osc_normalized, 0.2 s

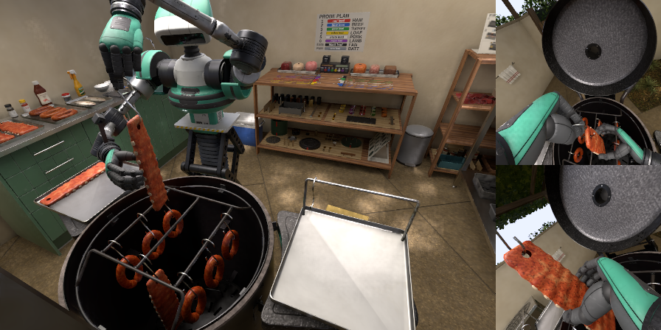R 576 137 1203, -18 98 -13, 98 19 5, 62, tips 15 2 125, 21 79 125, 4 79 125, -13 78 122, -28 77 109. L 568 139 1425, 11 -22 -97, -88 -48 1, 0, tips 12 -40 124, 17 -49 125, 7 -44 67, -10 -41 59, -21 -40 54. Base. Camera 994 600 1566, -77 -30 -56, -33 94 -6

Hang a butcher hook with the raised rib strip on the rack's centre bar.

[0.000, 0.000, 0.000, 0.000, 0.000, 0.000, 0.03, 0.000, 0.000, 0.000, 0.000, 0.000, 0.000, 0.000, 0.000, 0.000, 0.000, 0.000, 0.000, 0.000, 0.000, 0.000, 0.000, 0.000, 0.000, 0.000, 0.000, 0.000, 0.99, 0.000, 0.000, 0.000, 0.000, 0.000, 0.000, 0.000, 0.000, 0.000, 0.000, 0.000, 0.000, 0.000, 0.000, 0.000, 0.000, 0.000, 0.000]
